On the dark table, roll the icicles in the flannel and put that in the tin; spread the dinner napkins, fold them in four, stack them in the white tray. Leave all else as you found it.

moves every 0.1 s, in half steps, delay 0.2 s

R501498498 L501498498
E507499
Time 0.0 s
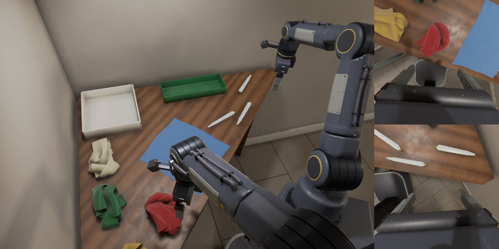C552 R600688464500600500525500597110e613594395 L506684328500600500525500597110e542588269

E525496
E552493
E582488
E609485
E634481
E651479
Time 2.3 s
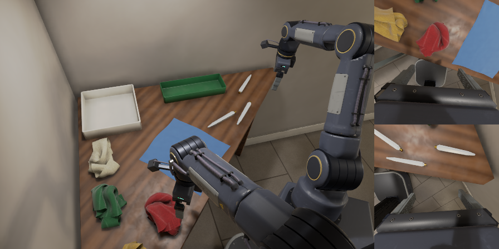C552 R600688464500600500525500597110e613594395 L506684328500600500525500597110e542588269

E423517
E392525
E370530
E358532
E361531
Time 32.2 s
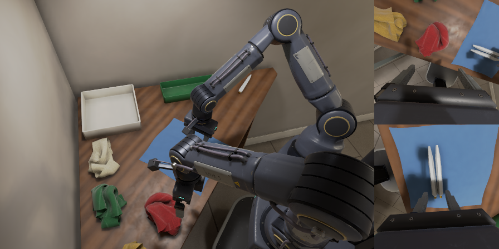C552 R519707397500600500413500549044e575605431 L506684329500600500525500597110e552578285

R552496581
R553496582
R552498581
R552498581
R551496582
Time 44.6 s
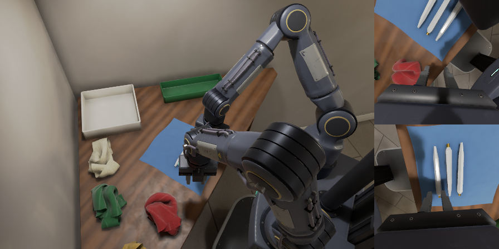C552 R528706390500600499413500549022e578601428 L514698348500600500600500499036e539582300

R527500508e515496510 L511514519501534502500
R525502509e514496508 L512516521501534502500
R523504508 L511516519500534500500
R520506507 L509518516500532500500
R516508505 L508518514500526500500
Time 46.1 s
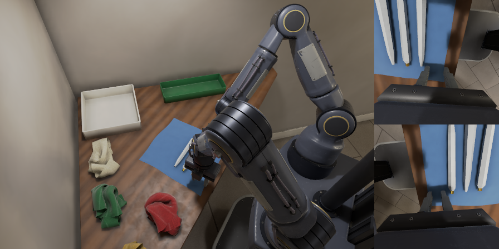C552 R539718393500600499413500549022e578603431 L520719359500600500587500451036e527592320

hold
R502500499500500500514
hold
hold
hold
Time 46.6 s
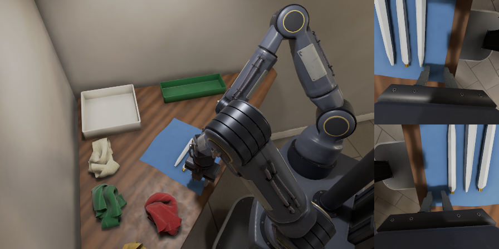C552 R539718393500600499413500549022e578603431 L520719358500600500587500451036e526592320

hold
hold
R502502499 L502502499
R502506499 L502506499
R502510499 L502508499
R502508499 L502508499
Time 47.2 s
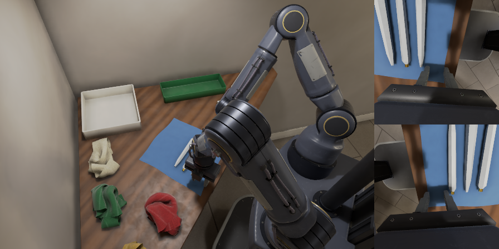C552 R540719393500600499413500549036e578603431 L520719358500600500587500451036e526592320

R502504499
hold
hold
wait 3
R502500499 L502502499
R502502499 L500504500
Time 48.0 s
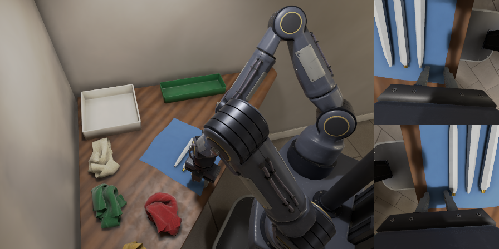C552 R540721393500600499413500549036e577604430 L520721358500600500587500451036e526593321

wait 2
R497502502500500500497 L497504502500500500497
R493502504 L493504504
R491502505 L491504505
R493502504 L493504504500500500496
R495502503500500500497 L497504502
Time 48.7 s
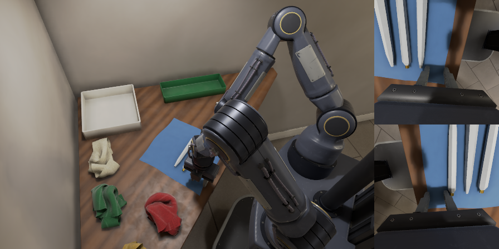C552 R538721394500600499413500549033e577604431 L519721359500600500587500451033e525594321

L498504501500500500497
R502502499501500502497
L500504500500500500497
R503502501502500499497
L501504497500500500497
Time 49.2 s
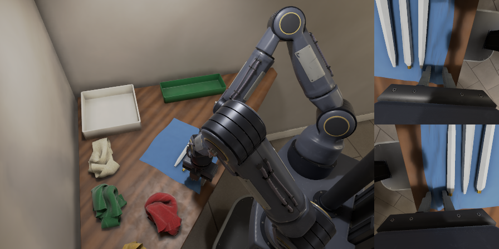C552 R538721394499600500413500549027e576604431 L518721360500600500587500451026e525594321

R500502500500500500497
L501504497500500500497
R502502499500500500497
L501504497500500500497
hold
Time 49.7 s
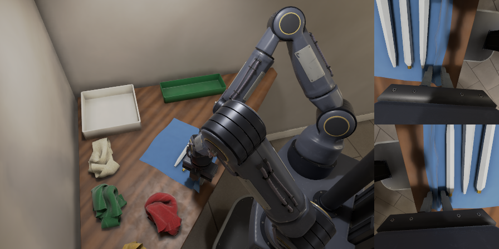C552 R538721394500600500413500549018e576604431 L518721360500600500587500451020e525594321

hold
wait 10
R498502501500500500497 L498504501500500500497
R495502503 L495504503
R493502504 L492504502
R494502506 L492504502
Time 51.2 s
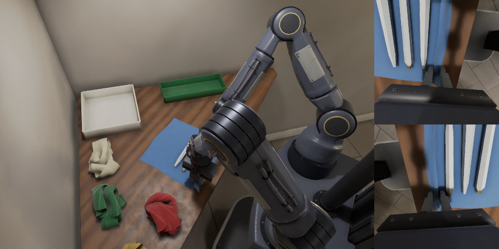C552 R537721394500600500413500549018e576605431 L518721360500600500587500451017e525594321

L496504500500500500497
R500502500500502500497 L500504500
R500502500 L502504499500500500497
R500502500500500500497
L502504499500500500497
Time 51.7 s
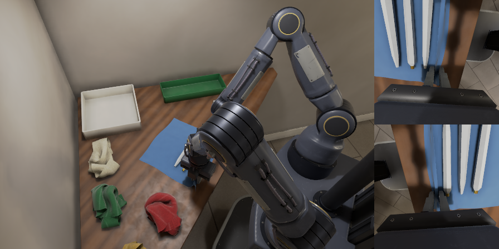C552 R536721395500600500413500549012e576605431 L516721361500600500587500451012e524595321

R502502499500500500497
L501504497500500500497
hold
hold
L502504499500500500507
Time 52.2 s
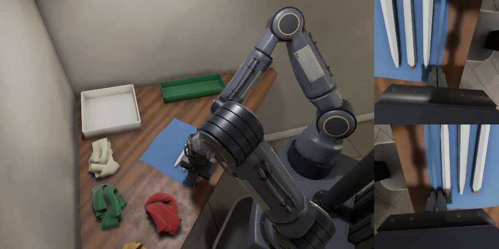C552 R536721395500600500413500549005e576605431 L516721361500600500587500451002e524595321

hold
hold
hold
hold
hold
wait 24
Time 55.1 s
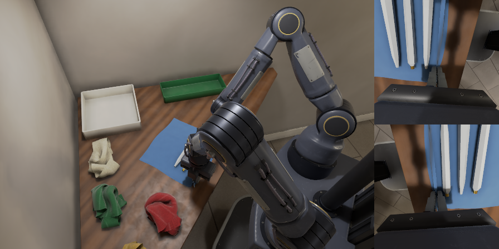C552 R536721395500600500413500549005e576605431 L516721361500600500587500451002e524595321

R502500499 L502502499
R502494499 L500496500
R503484501 L500486500
R501478502500500500497 L500480500
R498478501 L498478501
R495480503501500497500 L492480502498500497500
R491482505497500495507 L490480503497500495500
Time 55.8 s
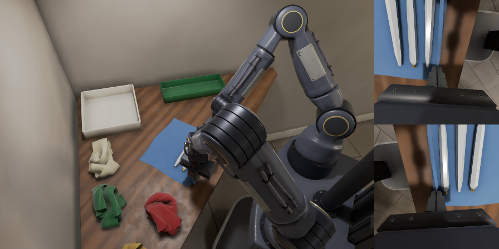C552 R536717396500600499413500549002e578604432 L516718361501600500587500451002e525593319

R490482506495500491500 L490482506496500493500
R488484507495500491507 L489484509495500491500
R486486508496500493500 L488486507495500491500
R486488508496500493500 L486488508496500493500
R486490508495500491500 L484490509495500491500
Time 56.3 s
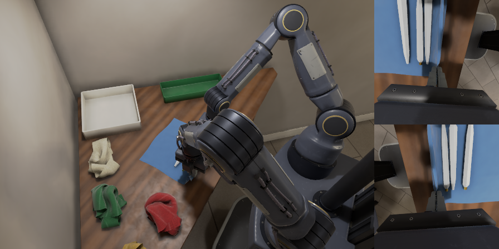C552 R532712397506600496413507549002e579604434 L513713362507600496587492451002e523594316

R484492509494500490500 L484492509494500490500
R483496510494500490500 L484496509494500490500
R483498510494500490500 L484498509494500490500
R484498509494500490500 L484498509495500491500
R485500511495500491500 L483500510495500491500
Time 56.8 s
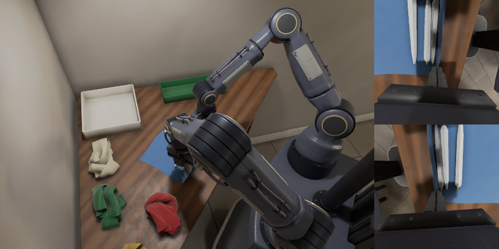C552 R528711400515598491414518548002e577609436 L508711365516598491586482452002e519598317

R484502509495500491500 L484502509495500491500
R484502509495500491500 L484504509495500491500
R486504508495500491500 L484504509495500491500
R486506508498500492500 L486504508495500491500
R486506508498500492500 L488504507496500493500
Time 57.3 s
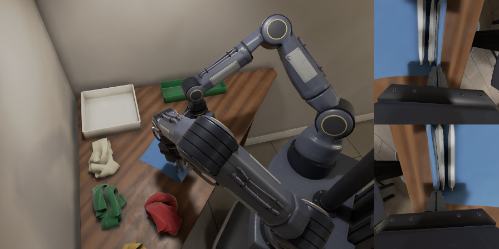C552 R523711403525596485417529547002e571616437 L503712368525596486583471453002e513605321

R490504506496500493500 L488506507496500493500
R495502503
hold
R502498499500500500500
hold
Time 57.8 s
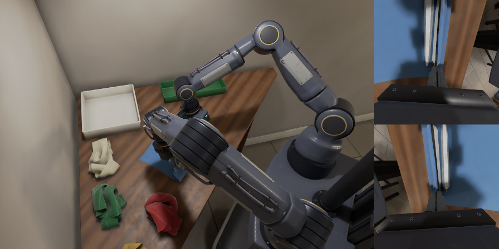C552 R520713404530594483418534546002e568620437 L500713370530594483582465454002e511610324

hold
hold
hold
hold
hold
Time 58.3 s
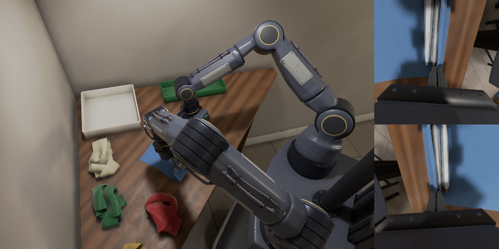C552 R520712404530594483418534546002e568620437 L500713370530594483582466454002e511609324

hold
hold
hold
hold
hold
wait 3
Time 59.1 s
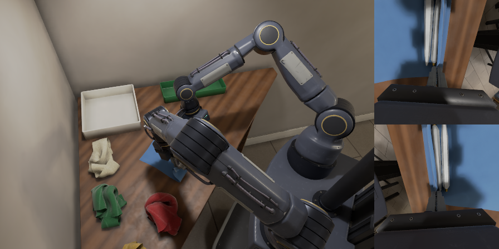C552 R520712404530594483418534546002e568620437 L500713370530594483582466454002e511609324

hold
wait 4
R500498500503500505532 L498498501503500505532
R497498502506500510500 L497498502506500510500
R495496503510500517500e515482503 L497496502510500517500
R496498505512500521500 L495498503512500521500
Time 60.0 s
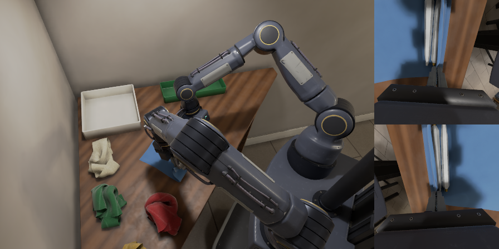C552 R520712404527595485417531547002e569619437 L500713370528595485583469453002e512608323

R497498504511500519500 L495498503511500519500
R497498502508500514500 L497498502508500514500
hold
R500498500501500502500
hold
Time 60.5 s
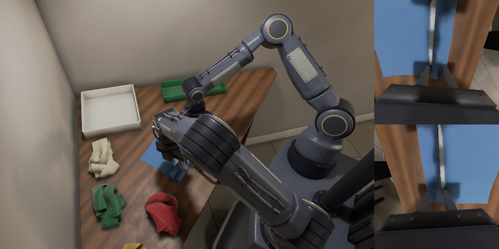C552 R518712405512599493414514549034e573614436 L498712371513599493586486451034e515603320

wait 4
L503498498
hold
hold
hold
R505506502503500505500 L500504496503500505500
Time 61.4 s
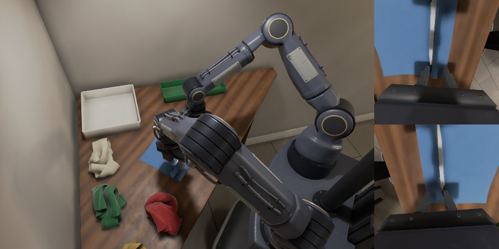C552 R518712405512599493414514549034e573614436 L499712370513599493586485451034e515603320

R507512505506500510500 L499508489507500512500
R511514508508500514500 L499512487509500516500
R511516508509500516500 L499514487508500514500
R508516507507500512500 L498514492506500510500
R503516505503500505500 L498512497504500507500
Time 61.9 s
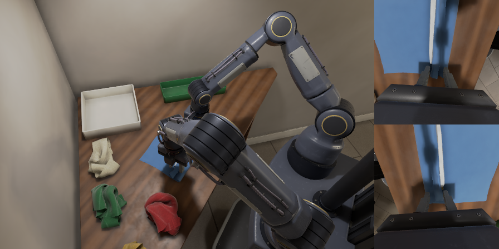C552 R520715407502600498413503549034e575610436 L498715368503600499587497451034e517600319

R496514505 L494512501
R490510506 L489508504
R486504508 L485504506
R485502511 L483500510
R483498510 L484498512
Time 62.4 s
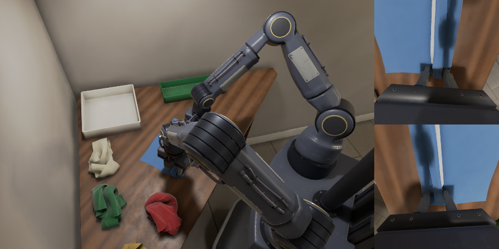C552 R518719408500600500413500549034e574612436 L496718368500600500587500451034e517601320

R483498510 L484498509
R483498510 L484498509
R483496510 L483498510
R484496509 L483498510
R484496509 L484498509
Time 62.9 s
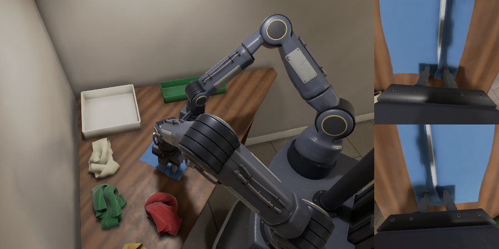C552 R513719412500600500413501549034e572614437 L491718371500600500587500451034e515603321

R484492509 L484494509
R483488507 L484488509
R484478504501500502500 L489480509
R489470501 L492474509
R491468500 L496472509
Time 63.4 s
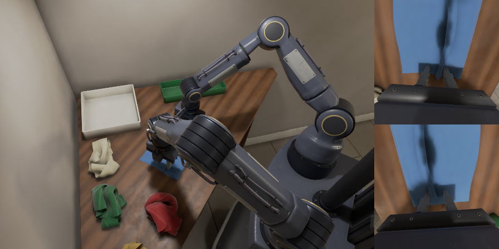C552 R508717414500600500413500549034e571616437 L486716374500600500587500451034e513605322

R493476499 L497474506
R496486500 L497484504
hold
R502498499
hold
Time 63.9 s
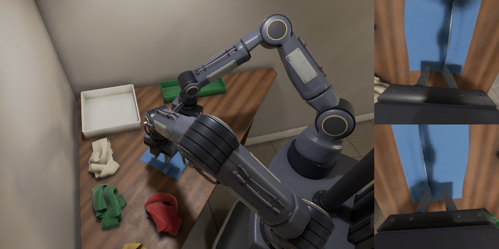C552 R506711414500600500413500549034e572614436 L485711376500600500587500451034e515604321

hold
hold
hold
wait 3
R489500504500500500497 L490500506500500500497
R475500509 L477500515
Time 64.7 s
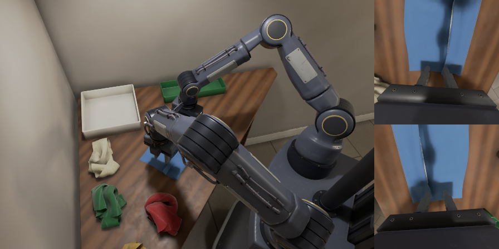C552 R506711414500600500413500549034e572614436 L485711376500600500587500451034e514604321

R457502517 L459502530
R447504523 L450504537500500500497
R448508522500500500497 L452508536
R459512516 L461512529501500502496
R474518510501500502497 L474516519
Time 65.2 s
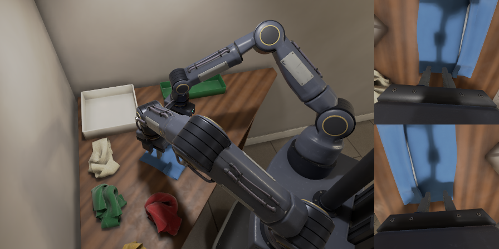C552 R496712419500600500413500549028e565621434 L475712383501600500587499451028e510613327

R487522505e488528502 L487522510
R495524503 L497524502
R498522501 L500522500
R502512499 L502512499
hold
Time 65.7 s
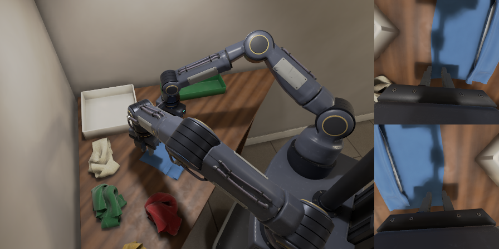C552 R490718421500600500413500549025e561628434 L470718387500600500587500451024e508619331

hold
hold
hold
R502504499 L502504499
R502508499 L502508499
R502510499 L502510499
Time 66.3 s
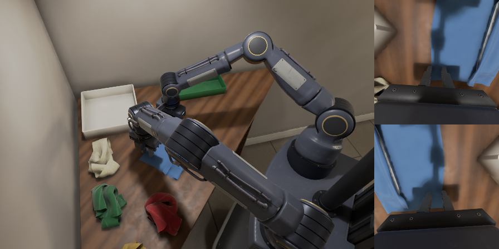C552 R490719421500600500413500549025e561628434 L470719387500600500587500451024e508619331

R500508500 L502506499
L502504499
R502502499500500500497
hold
hold
R502502499500500500509
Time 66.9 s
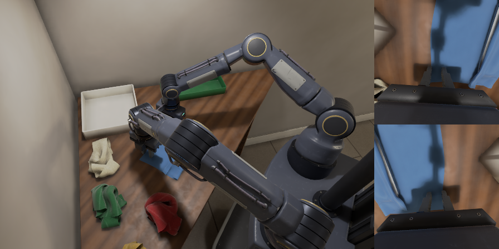C552 R490721421500600500413500549025e561629434 L470720387500600501587500451024e507620331

hold
hold
hold
hold
hold
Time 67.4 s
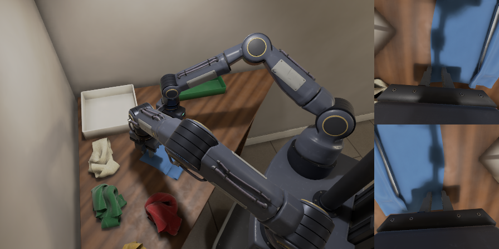C552 R490721421500600500413500549024e561629434 L470720387500600500587500451024e507620331

R505502497500500500497 L503502498499500498497
R507502496 L505502497
R507502496 L507502496500500500500
R509502495 L509502495
R510502497500500500497 L509502495500500500497
R510502497 L509502495
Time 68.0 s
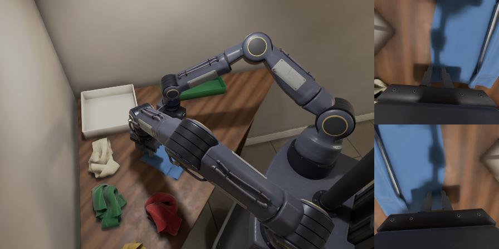C552 R491721420499600500413499549021e561628434 L470720386500600500587500451021e507619331

R507502496499500498497 L509502495499500498497
R507502496 L509502495
R505502497500500500497 L505502497500500500497
hold
R503502498500500500497 L503502496500500500497
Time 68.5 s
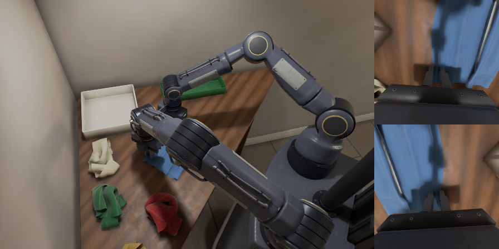C552 R492721420500600500413500549012e562628434 L472720386500600500587500451012e508619331

hold
R503502498500500500497 L503502498499500498497
hold
R502502499500500500497 L502502499500502500497
hold
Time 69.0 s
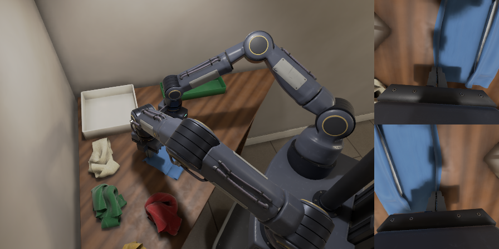C552 R492721420499600500413499549002e562627434 L472720386500600500587500451002e508618331

hold
R503502498499500498507 L502502499500500500507
hold
hold
hold
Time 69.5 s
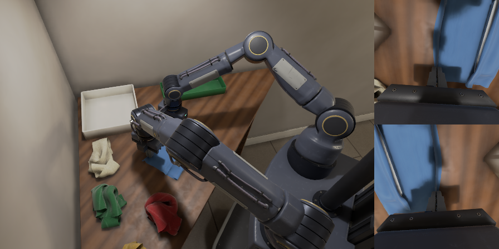C552 R492721420500600500413500549002e562628434 L472720386500600500587500451002e508618330

hold
hold
hold
hold
hold
hold
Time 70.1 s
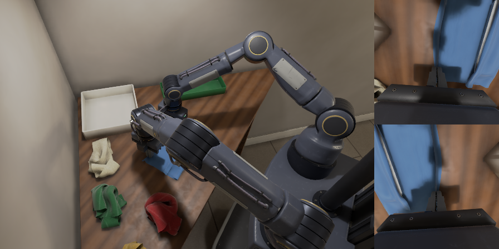C552 R492721420500600500413500549002e562628434 L472720386500600500587500451002e508618330

hold
hold
hold
hold
hold
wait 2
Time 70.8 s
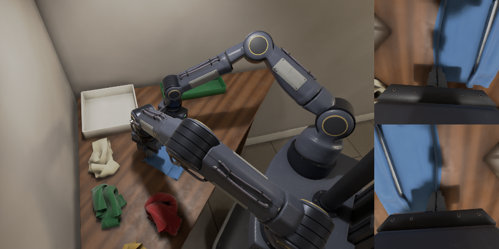C552 R492721420500600500413500549002e562628434 L472720386500600500587500451002e508618330

hold
hold
hold
hold
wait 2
R503488498 L505490497
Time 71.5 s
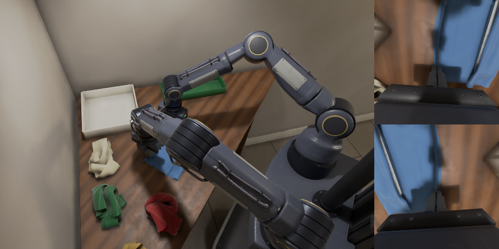C552 R492721420500600500413500549002e562628434 L472720386500600500587500451002e508618330

R505476497 L509478495
R507468496 L512468493
R510466494 L514466492
R514464492502500503500 L517466490501500502500
R517466490503500505500 L519466489501500506500
R521468488503500505500 L521468488501500506500
